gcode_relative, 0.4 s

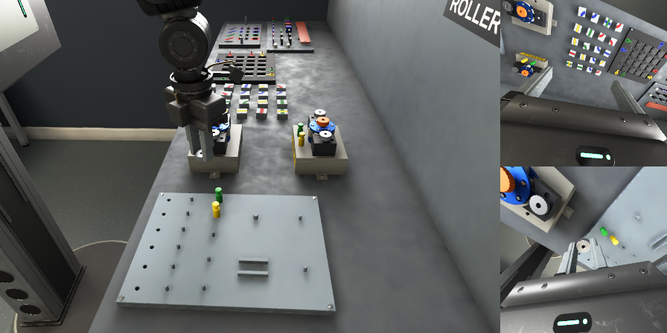R 492 -142 96, 0 0 -100, 72 -69 0, 25. L 590 230 332, 0 0 -100, 0 100 0, 110. Base. Camera 573 -646 449, 2 79 -62, 100 -3 -2

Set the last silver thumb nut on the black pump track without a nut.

T1 G91 G1 X11.7 Y89.0 Z20.9 A-0.2 B0.1 C41.2 S0.2
